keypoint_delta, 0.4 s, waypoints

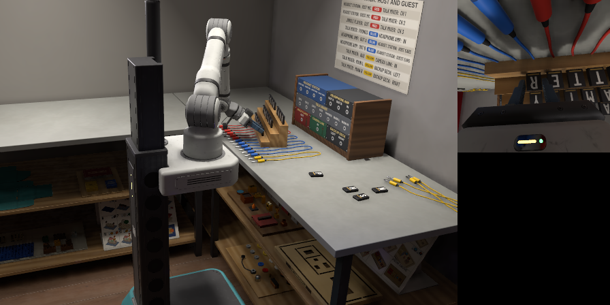R 172 739 2127, 81 58 8, -10 0 100, 35. Base. Camera 796, 1 38 93, 100 -3 0

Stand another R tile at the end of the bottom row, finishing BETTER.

R484474499500500505501500496
